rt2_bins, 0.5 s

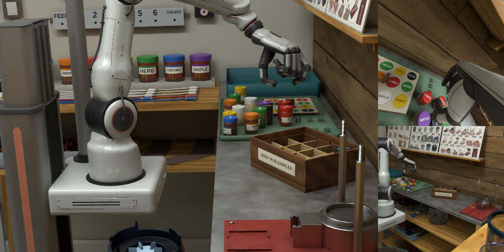R 561 278 116, 6 -10 -99, 96 -25 9, 28, tips 23 31 156, 24 99 156, 9 62 106, -14 57 94, -30 55 84. Base. Camera 410 -1591 509, -8 96 -26, 100 7 -4

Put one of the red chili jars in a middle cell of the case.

0 128 141 121 143 128 71 206 128 127 129 128 127 128 128 128 127 128 128 128 127 128 127 128 128 128
